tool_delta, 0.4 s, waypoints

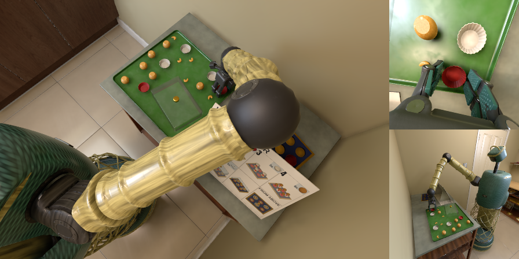R 166 900 468, 0 100 1, 79 0 61, 57. Base. Camera 930, 4 96 28, 100 -4 0

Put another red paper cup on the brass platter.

R499500496500500500485 B500500500
